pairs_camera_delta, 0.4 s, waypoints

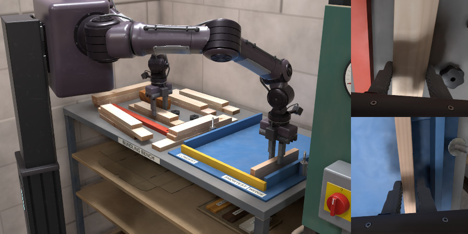R 320 131 1401, 1 93 36, 66 26 -71, 22. L -68 -24 1887, 1 94 35, 76 -24 60, 49. Base. Camera 685, -1 -93 -36

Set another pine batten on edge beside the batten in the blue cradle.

R: position x=+2 y=-28 z=-8 | L: position x=-1 y=-41 z=-16 grip=-10 | base forward=+0 left=+0 turn_left=+0.0
